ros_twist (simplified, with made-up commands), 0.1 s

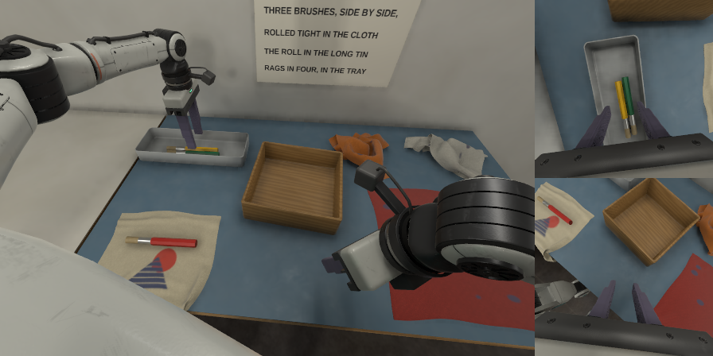R 353 -9 121, 21 27 -94, 78 -62 0, 39. L 571 479 67, 0 0 -100, -94 -34 0, 60. Base. Head 25 48. Camera 141 33 524, 61 28 -74, 42 -91 0

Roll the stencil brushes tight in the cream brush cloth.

right_twist: {linear: {x: 0.000, y: 0.000, z: 0.000}, angular: {x: 0.00, y: 0.00, z: 0.00}}
right_gripper: {position: 0.039}
left_twist: {linear: {x: -0.014, y: 0.010, z: -0.043}, angular: {x: -0.01, y: -0.01, z: 0.04}}
left_gripper: {position: 0.056}
cmd_vel: {linear: {x: 0.000, y: 0.000}, angular: {z: 0.00}}
head: {pan: 0.00, tilt: 0.00}
